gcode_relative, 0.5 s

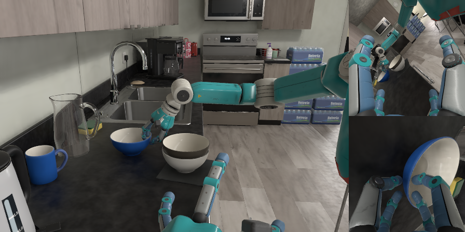R 597 -509 62, 53 -8 -84, 46 -80 38, 27, tips 0 -20 123, 20 0 123, 0 21 123, -21 0 123. L 401 103 221, -35 -93 -7, -94 35 1, 126, tips 0 73 123, 73 0 123, 0 -73 123, -73 0 123. Camera 433 417 456, 8 -95 -31, -100 -8 0

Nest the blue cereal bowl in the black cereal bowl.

T1 G91 G1 X1.4 Y-0.7 Z-3.9 A0.0 B0.0 C0.0 S18.8
T1 M100 (thumb) 0.0 -0.1 0.2
T1 M100 (index) -7.0 0.0 0.2
T1 M100 (middle) 0.0 -7.0 0.2
T1 M100 (ring) 6.4 0.0 0.2
